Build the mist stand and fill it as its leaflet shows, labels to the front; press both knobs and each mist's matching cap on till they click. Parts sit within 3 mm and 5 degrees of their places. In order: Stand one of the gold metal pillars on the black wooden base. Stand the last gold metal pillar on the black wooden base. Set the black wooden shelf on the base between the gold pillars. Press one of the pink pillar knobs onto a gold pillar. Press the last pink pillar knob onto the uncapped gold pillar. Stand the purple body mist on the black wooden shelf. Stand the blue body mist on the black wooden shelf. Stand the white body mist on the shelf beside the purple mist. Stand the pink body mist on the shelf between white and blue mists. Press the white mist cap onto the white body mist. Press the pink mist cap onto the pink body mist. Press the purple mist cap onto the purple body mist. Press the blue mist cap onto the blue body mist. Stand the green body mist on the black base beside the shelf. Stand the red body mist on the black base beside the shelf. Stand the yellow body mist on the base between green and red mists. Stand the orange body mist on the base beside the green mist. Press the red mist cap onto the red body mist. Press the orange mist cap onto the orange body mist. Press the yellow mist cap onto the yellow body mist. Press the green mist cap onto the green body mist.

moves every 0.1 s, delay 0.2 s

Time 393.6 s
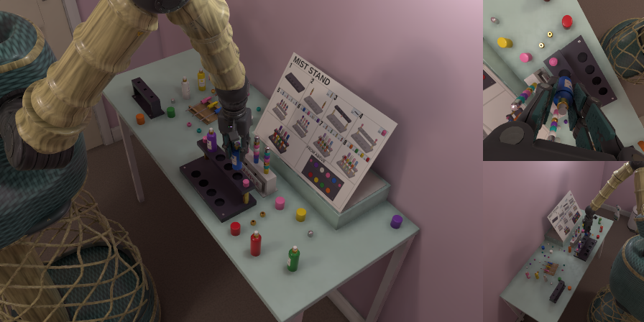C546 R497734486504600505404502529027e470577421

R499499499
R500500499
hold
hold
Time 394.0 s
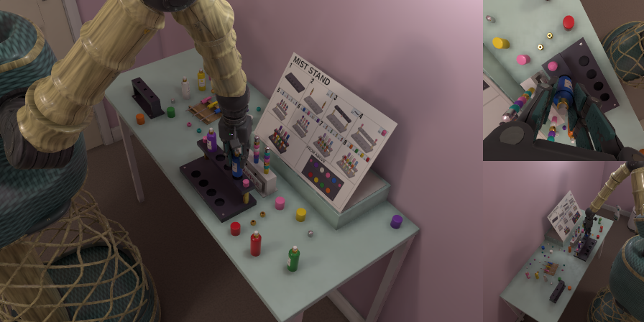C546 R497738485504600504404502528027e472578425

R500499501
R500499501
hold
hold
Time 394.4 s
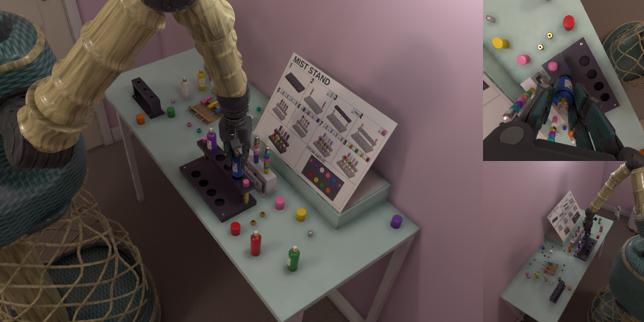C546 R498738485504600504404502528027e472578425

R499501501
R499503500500501500500
R499505500
R500505500
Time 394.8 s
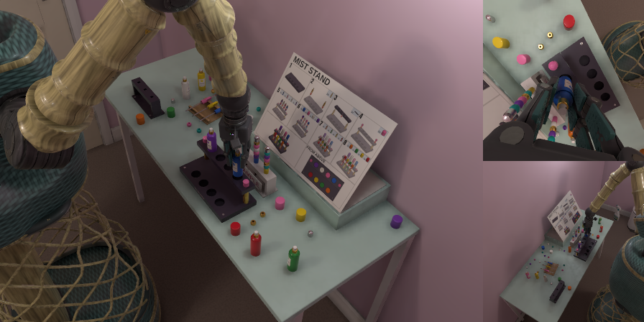C546 R498739486504600504404502528027e473578425

R500505500
R500505500
R499505500
R499505501
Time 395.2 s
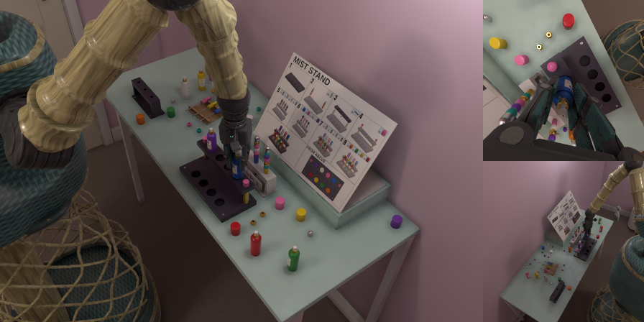C546 R498741486503600504404502529027e474579428

R500505501
R500505500
R500504500
R500500500
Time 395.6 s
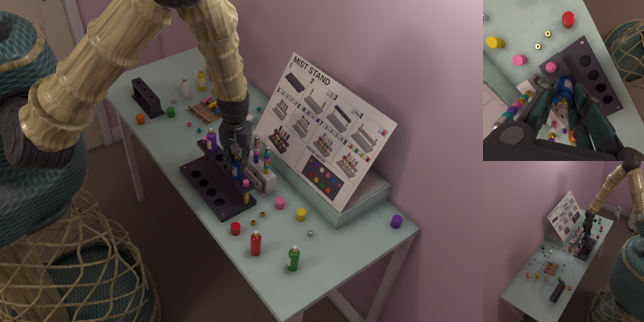C546 R498743486504600504404502529027e475580431

hold
hold
hold
hold
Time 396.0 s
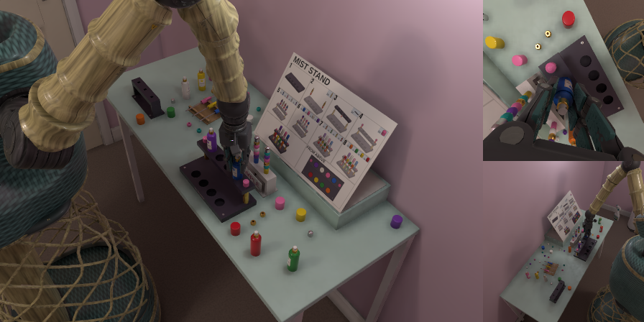C546 R498744486503600504404502529027e475580431

hold
R500500500500500500514
R500500500500500499507
hold
R499499501
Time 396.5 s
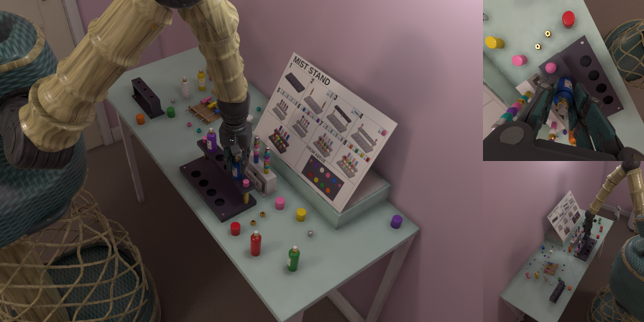C546 R498744486503600504404502529032e475580431

R499497501
R500484500500499500500
R499467501500497500500
R497455504500494501500
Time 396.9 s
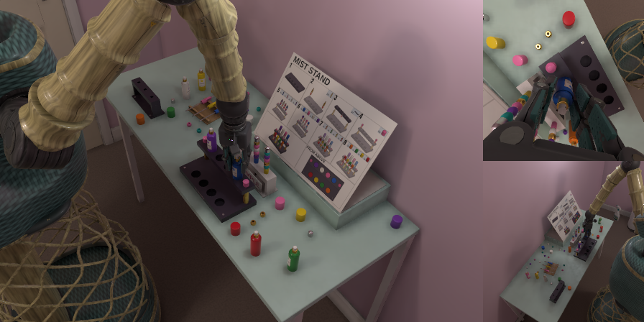C546 R498743486504600504404503529034e474579433

R496452509499490501505e484495454
R492464524499487501500e493499479
R488480539499485501500e504501508
R485493548499486501500e510503528
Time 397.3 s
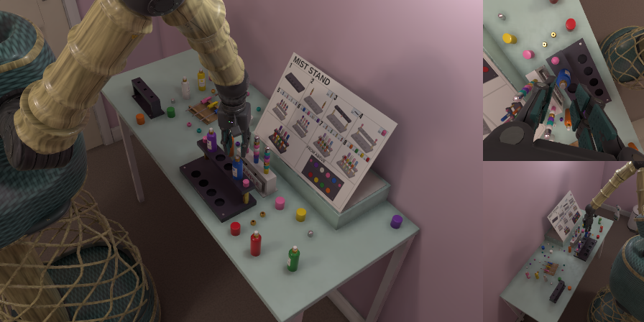C546 R497726487504600504402503520039e467575415

R483499551499488500500e512503537
R482500551500488500500e511504540
R482500550500488501503e510505539
R482501550500489501500e509506539
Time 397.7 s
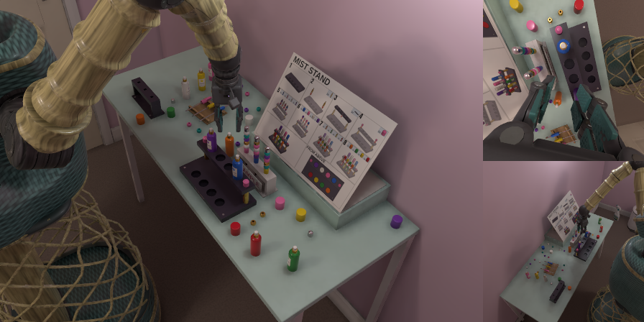C546 R491720507503600503400503499039e469576425

R482501551501489501500
R482501551501489501497
R482501551500489501500
R483501550500488500500e506511539
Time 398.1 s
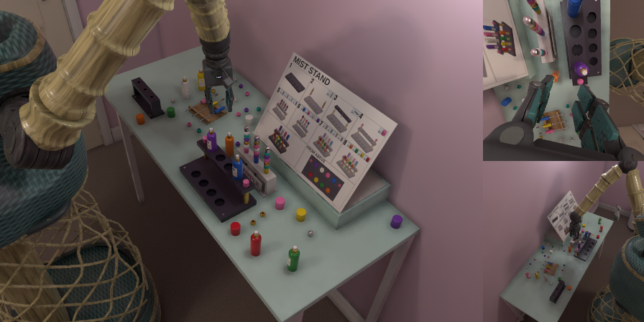C546 R483720528501600503402502482042e473578442

R483501550501488500500e505512537
R482501550501489500500e503513538
R482500550500489500500
R482500551500489501505
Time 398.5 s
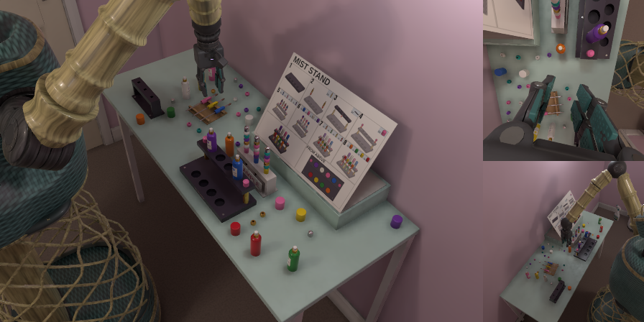C546 R476720550501600502406501465039e475582460

R483501551500489501503
R483501549501489500500
R483501549501488500500e499518537
R483505549500487500500e500522538
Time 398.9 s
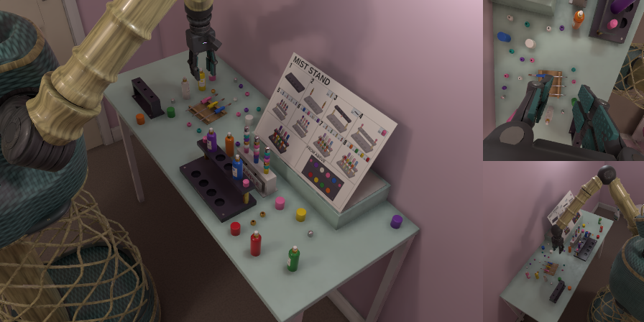C546 R469720572500600501414500450043e475588478

R483511548500487500500e498525540
R485522543500486500500
R487531538500485500503
R491541527501485500500
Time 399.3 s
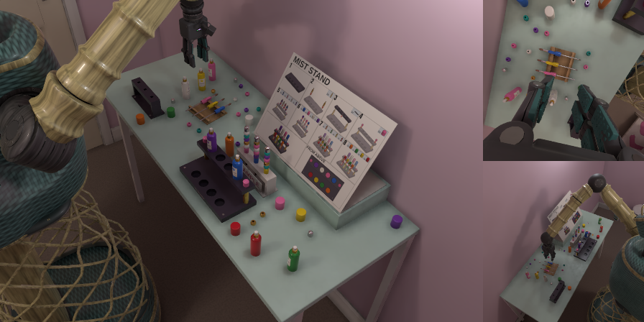C546 R461723594500600500425500434042e474598495

R493546518501486500500
R496544510501488499500e505530522
R499536504501492499500
R500522500500495500500
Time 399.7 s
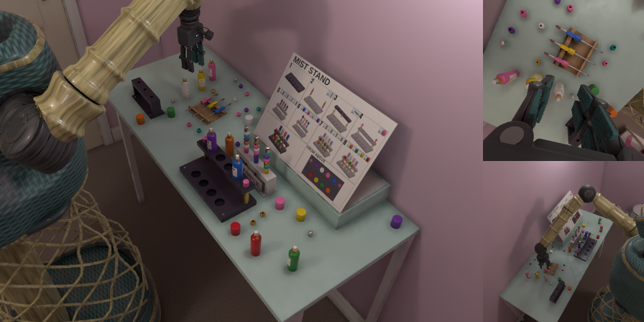C546 R457739607499600499441499419042e474612511

hold
R500500499
hold
hold
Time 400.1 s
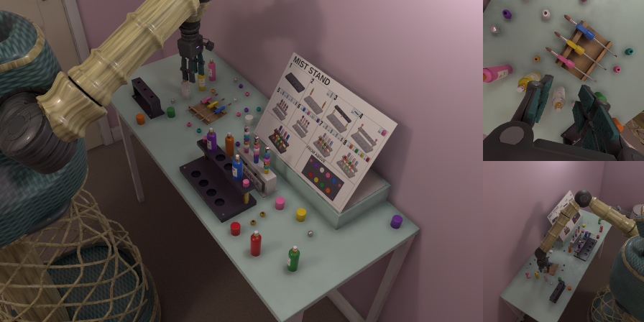C546 R457750608500600499448499414045e476619515

hold
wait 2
R500499499
R500500498
hold
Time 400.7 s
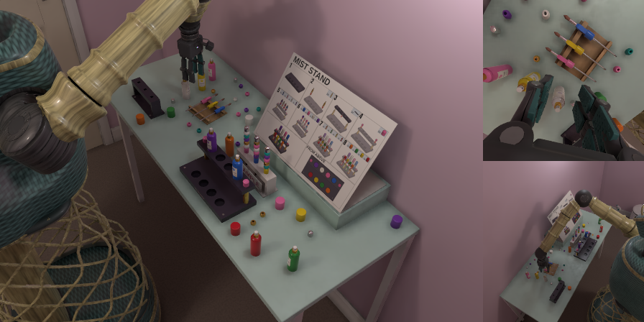C546 R457749608500600500448500414045e476619515

R499500500
hold
R499500500500500500503
R494508503500500500503
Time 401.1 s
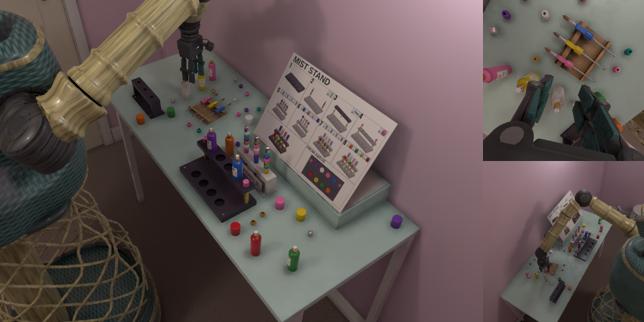C546 R457749607500600500448500414045e476619515

R488517507500499500494
R485523510500498500500
R485523510501498499491
R486521508501498499500
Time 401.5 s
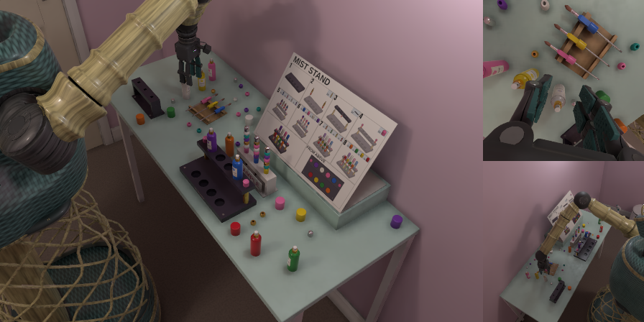C546 R453755609500600499449499414043e474621518

R487519507500498500500e495515513
R492511505e499511507
R497504502
hold
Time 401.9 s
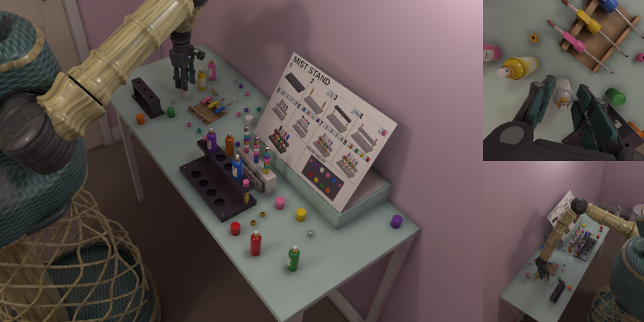C546 R447763613500600500452500412039e471627525

R500500499500500500461
R500500500
hold
hold
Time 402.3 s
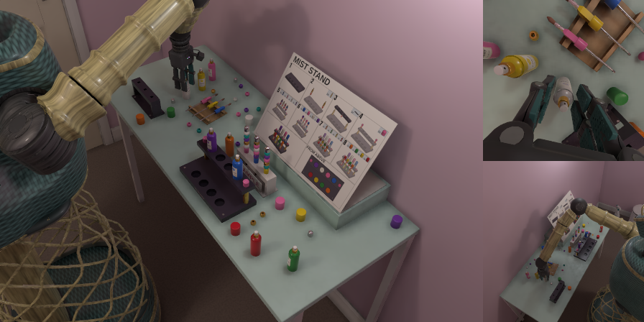C546 R447764613500600500452500412033e471628526

hold
hold
R500482499500504500500
R501463499500508500500
R501451497500512500500
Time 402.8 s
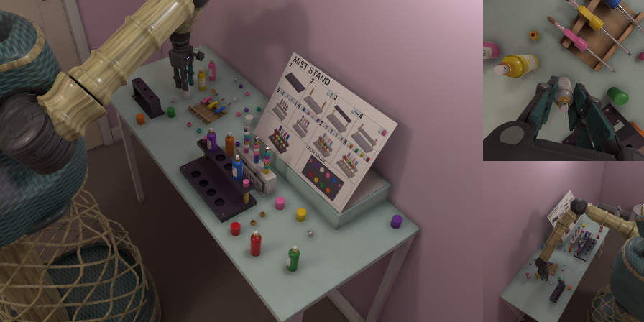C546 R447764613500600500452500412027e471628526

R501449493500515500500e495466480
R504448491500517500500e496464476
R505450487499518500500e495464475
R506450482499520500500
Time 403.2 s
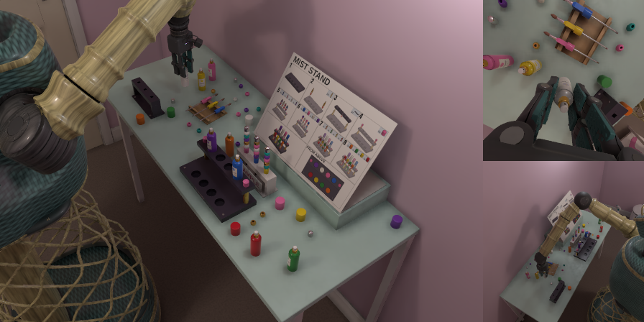C546 R448745612500600501437501422027e468614519

R508453477499520500500
R511456471500521500500
R512461466500522501500
R514467462499521501500e496470460
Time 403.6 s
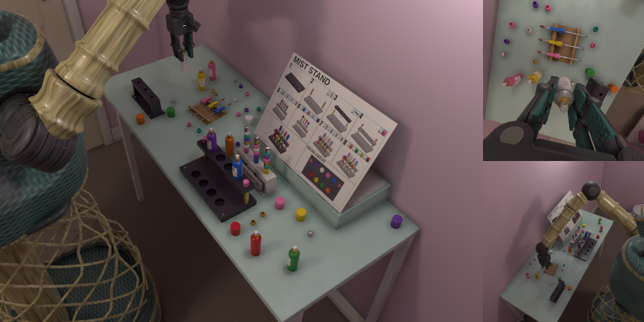C546 R450723604501600500418501443027e465598507

R515472458499521500500e496472459
R516478455499520500500
R517482452499519500500
R518487451499518500500
